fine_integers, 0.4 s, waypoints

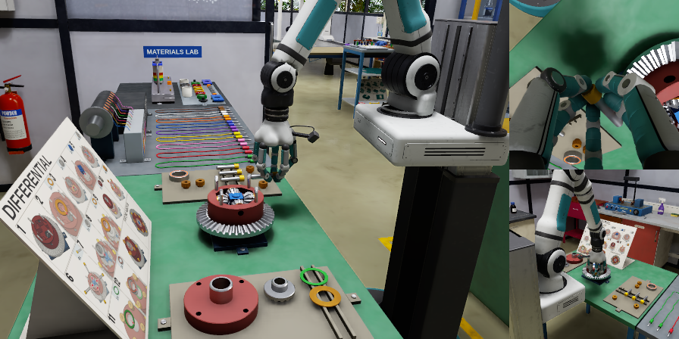R 430 101 104, 0 -1 -100, 99 14 0, 21, tips 0 -18 146, 15 -4 146, 12 15 146, -12 14 146, -15 -4 146. Base. Camera 565 1079 513, -8 -92 -37, -100 8 2
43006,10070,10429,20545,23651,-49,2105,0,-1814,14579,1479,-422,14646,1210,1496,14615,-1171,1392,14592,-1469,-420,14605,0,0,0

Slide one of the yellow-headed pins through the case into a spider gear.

38590,17329,9695,20579,23718,-11,654,0,-1329,14332,419,-316,14083,548,1034,14259,-495,847,14159,-569,-415,14209,-12,13,-1
